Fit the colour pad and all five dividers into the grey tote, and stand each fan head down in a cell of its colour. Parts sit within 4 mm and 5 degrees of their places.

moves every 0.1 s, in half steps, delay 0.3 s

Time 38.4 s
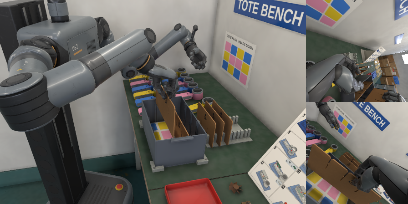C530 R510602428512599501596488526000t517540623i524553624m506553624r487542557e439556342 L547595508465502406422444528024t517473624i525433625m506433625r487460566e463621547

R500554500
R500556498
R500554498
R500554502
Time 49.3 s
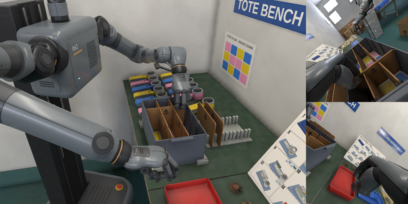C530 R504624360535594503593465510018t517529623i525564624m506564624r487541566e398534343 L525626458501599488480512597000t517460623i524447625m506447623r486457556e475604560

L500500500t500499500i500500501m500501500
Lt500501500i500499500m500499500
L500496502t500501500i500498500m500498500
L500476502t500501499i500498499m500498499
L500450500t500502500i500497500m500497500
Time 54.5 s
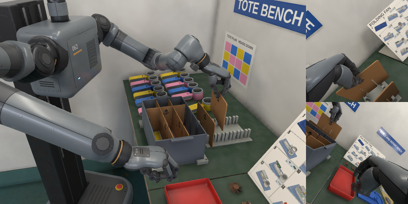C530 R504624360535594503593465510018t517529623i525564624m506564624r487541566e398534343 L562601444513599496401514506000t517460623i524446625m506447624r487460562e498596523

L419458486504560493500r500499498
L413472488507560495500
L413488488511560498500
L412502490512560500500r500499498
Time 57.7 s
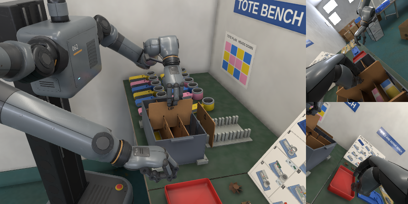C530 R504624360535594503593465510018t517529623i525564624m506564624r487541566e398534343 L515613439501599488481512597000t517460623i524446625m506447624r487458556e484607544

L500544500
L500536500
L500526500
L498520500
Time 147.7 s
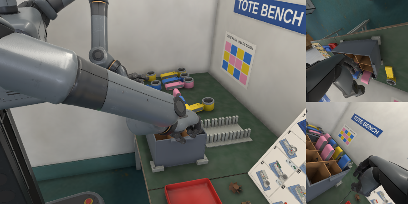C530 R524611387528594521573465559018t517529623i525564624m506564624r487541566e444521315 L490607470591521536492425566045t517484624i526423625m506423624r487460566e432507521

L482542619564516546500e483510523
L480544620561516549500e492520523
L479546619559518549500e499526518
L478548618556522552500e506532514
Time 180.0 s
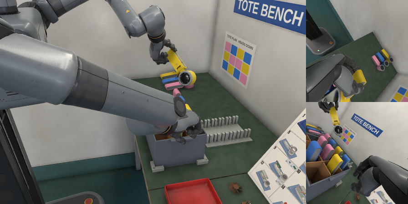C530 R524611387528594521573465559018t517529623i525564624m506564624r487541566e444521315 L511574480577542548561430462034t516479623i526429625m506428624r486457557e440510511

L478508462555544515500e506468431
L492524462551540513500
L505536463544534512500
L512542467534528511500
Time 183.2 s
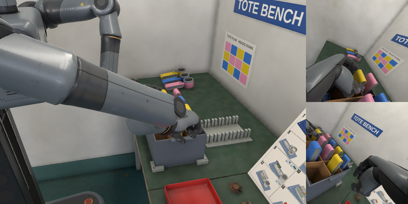C530 R524611387528594521573465559018t517529623i525564624m506564624r487541566e444521315 L507617462593533518520496402034t517479624i526429625m506428624r486457557e454532477

L499502501t500501500i500499500m500499500
Lt500501500i500499500m500499500
Lt500501500i500498500m500498500
Lt500502500i500498500m500498500
Lt499504500i500495500m500495500r500501502
Lt499503500i500497500m500496500r500501505
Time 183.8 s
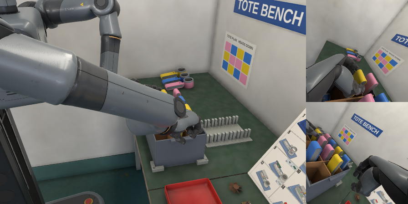C530 R524611387528594521573465559018t517529623i525564624m506564624r487541566e444521315 L507617462593533518520495402039t518482624i526426625m506426624r486457557e454532477

Lt499501500m500498500r500501505
Lr500501505
Lt500499500m500501500r500501505
Lr500501504
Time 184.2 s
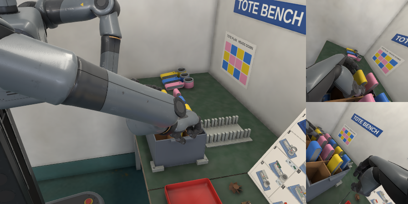C530 R524611387528594521573465559018t517529623i525564624m506564624r487541566e444521315 L507617462593533518520495402046t517485624i526423625m506422624r487458561e454532477

L497492500r500501503
L492472500
L487456502497498497500
L489452506489494492500
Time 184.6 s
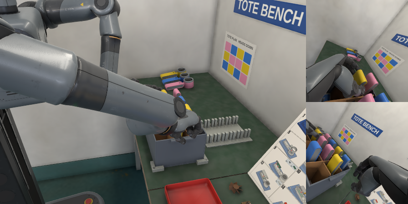C530 R524611387528594521573465559018t517529623i525564624m506564624r487541566e444521315 L507616462593533518520495402045t517484624i526423625m506423624r487459566e454531477

L496454513479488482500
L503456520469482472500
L509456525460478467500e491478541
L512450531453474460500
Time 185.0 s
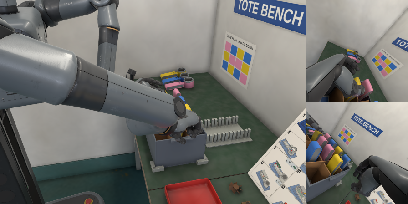C530 R524611387528594521573465559018t517529623i525564624m506564624r487541566e444521315 L505605464594526520525482405045t517484624i526423625m506423624r487460566e453524482

L512448534447470454500
L512456537446466450500
L510466538446462450500
L510472538447460451500
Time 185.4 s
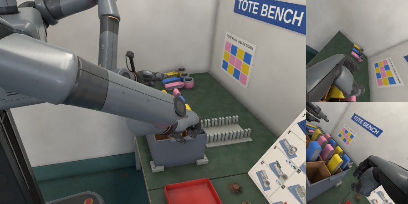C530 R524611387528594521573465559018t517529623i525564624m506564624r487541566e444521315 L507595470594508532531446422045t517484624i526423625m506423624r487460566e450520493

L509476539448460450500
L509482539450458448500
L509486539451458450500e486510540
L509490539451456450500
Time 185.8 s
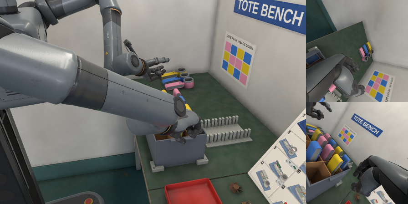C530 R524611387528594521573465559018t517529623i525564624m506564624r487541566e444521315 L509587481578492563518408466045t517484624i526423625m506423624r487460566e447521505

L509494539451454450500
L509498539453454451500
L510498541456452451500
L509502542457450450500
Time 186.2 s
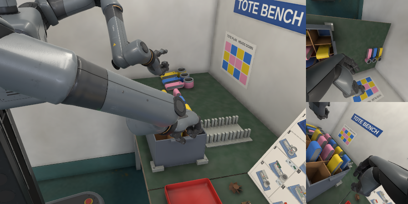C530 R524611387528594521573465559018t517529623i525564624m506564624r487541566e444521315 L510585490552495585490400499045t517484624i526423625m506423624r487460566e444524514

L509508542457450450500e483518531
L510510541458450451500
L510510541458448451500
L510516544461446451500
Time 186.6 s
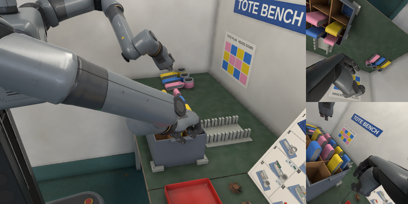C530 R524611387528594521573465559018t517529623i525564624m506564624r487541566e444521315 L511586500517513598450415520045t517484624i526423625m506423624r487460566e441529522

L511518547461446451500
L511520547463446450500
L511522547464444451500e476526530
L509526548464444451500e476526527
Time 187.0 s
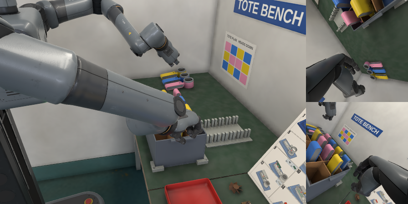C530 R524611387528594521573465559018t517529623i525564624m506564624r487541566e444521315 L513591510485546588414451511045t517484624i526423625m506423624r487460566e436535529

L509528548467444451500e472526529
L508532549467444451500e471530527
L509534554468442450500e471534524
L508538555468442450500e472536523
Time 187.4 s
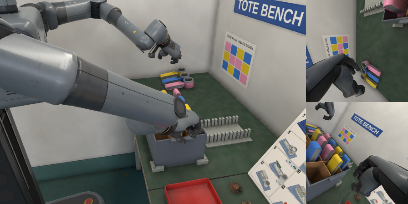C530 R524611387528594521573465559018t517529623i525564624m506564624r487541566e444521315 L515598520474574562404485478045t517484624i526423625m506423624r487460566e431541535

L508540552470442451500e472536520
L505544555471440449500e472540517
L504550557471440449500e471542516
L504552559472440451500e470542513
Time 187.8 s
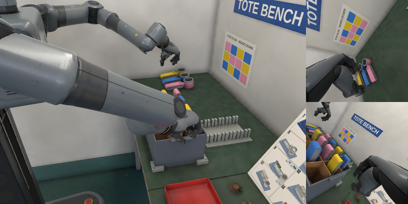C530 R524611387528594521573465559018t517529623i525564624m506564624r487541566e444521315 L517606530482592535418506443045t517484624i526423625m506423624r487460566e424548540

L502556561474440449500e472548509
L499570561475442448500e472552506
L498580559478444451500e476556499
L498580554481448456500e486556492
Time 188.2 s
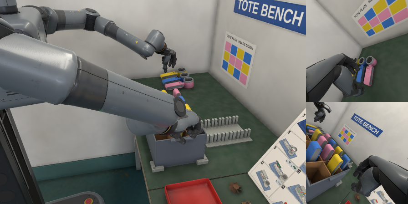C530 R524611387528594521573465559018t517529623i525564624m506564624r487541566e444521315 L518618542508599512458515411045t517484624i526423625m506423624r487460566e418558543

L498574545483454461500e489550489
L498562537485462466500
L498548531490470473500
L499534521493480482500
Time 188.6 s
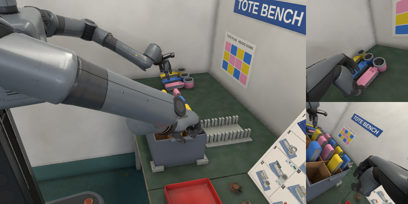C530 R524611387528594521573465559018t517529623i525564624m506564624r487541566e444521315 L519635554537593506500507400045t517484624i526423625m506423624r487460566e414570542

L499522513496486487500
L500510506
hold
hold
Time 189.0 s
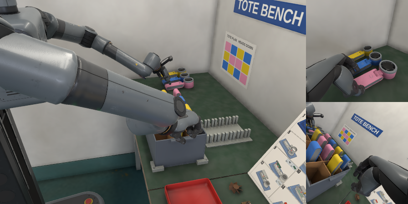C530 R524611387528594521573465559018t517529623i525564624m506564624r487541566e444521315 L519643560550586508518499402045t517484624i526423625m506423624r487460566e414576540

hold
L500514497500498500500
L501530496
L501536496500498500500
L501530496500496500500
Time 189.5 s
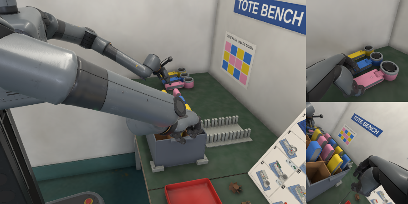C530 R524611387528594521573465559018t517529623i525564624m506564624r487541566e444521315 L519644560550586509519499402045t517484624i526423625m506423624r487460566e414577539

L500518494
L499506499
hold
hold
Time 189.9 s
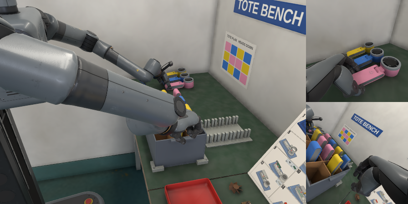C530 R524611387528594521573465559018t517529623i525564624m506564624r487541566e444521315 L519651559550586510521499402044t517484624i526423625m506423624r487460566e416581536

Lt500495500i499506500m500505500
hold
Lt500495500i499506500
Lt500501500i500501500m500505500
Lt501488498i499507499m500504499r500500499
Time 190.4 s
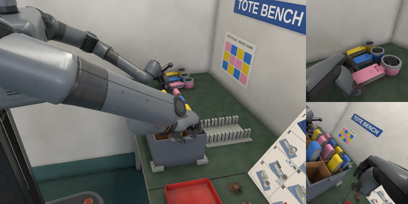C530 R524611387528594521573465559018t517529623i525564624m506564624r487541566e444521315 L519651559550586510521499402038t517481624i526427625m506426624r487460566e416581536

Lt502476494i499513497m500509497r500500497
Lt503465489i499517495m500513495
Lt503467490r500500497
L500486500t504467490i499518495m500515495r500500497e502488507
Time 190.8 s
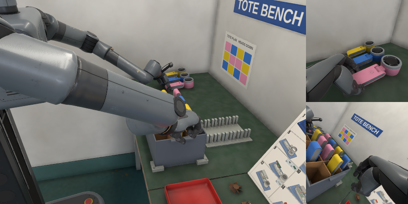C530 R524611387528594521573465559018t517529623i525564624m506564624r487541566e444521315 L519651559550586510521499402035t517480624i526428625m506428624r487460565e416581536

L500462500e496478516
L500438483503504500500t505467489r500500497e492474520
L501422453506508500500e490474519
L502412424513516501500r500499497e496472516
